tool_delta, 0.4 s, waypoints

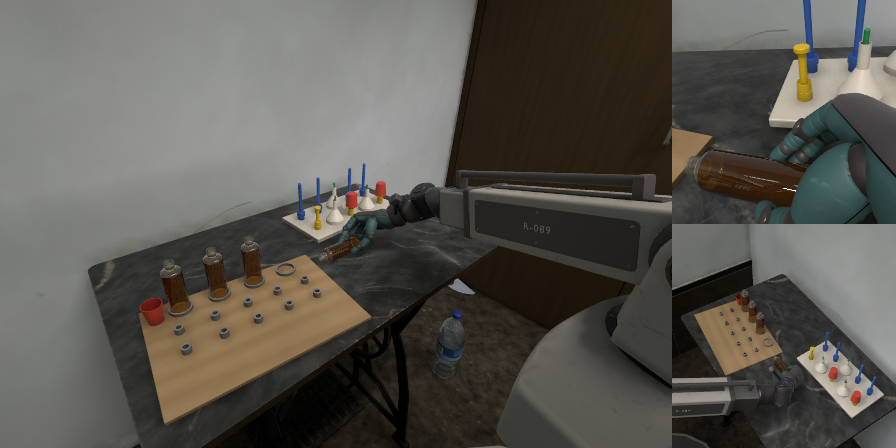R 39 476 756, -56 71 -42, -60 0 80, 32, tips 15 23 122, 24 70 123, 7 70 123, -8 31 75, -17 31 66. Base. Camera 499, 1 48 88, 100 -1 0

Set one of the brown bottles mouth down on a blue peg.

R502500499500500500485t501511497i500494499m500493498r500498494l501499495 B500500500
